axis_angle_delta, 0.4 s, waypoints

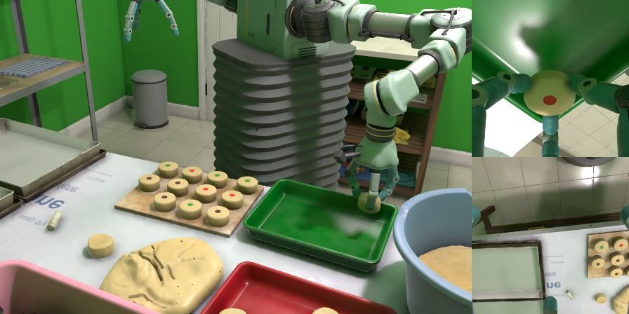R 449 -55 334, 0 0 -100, 0 100 0, 142, tips 0 -82 147, 71 41 147, -71 41 147. L 212 630 75, 0 0 -100, 30 -95 0, 43, tips 0 29 146, 26 -15 146, -25 -15 146. Base. Camera 963 1281 649, -47 -76 -45, -86 52 2

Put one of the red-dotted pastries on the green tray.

right position: 0.1 0.0 0.0; rotation: 0.27 0.96 0.04 0.1
left position: -0.5 0.4 -0.2; rotation: 0.85 0.36 0.38 0.5; gripper: 2.8; thumb: 0.0 -0.4 -0.1; index: -0.6 0.3 -0.2; middle: 0.5 0.3 -0.2
base: 0.0 0.0 0.0
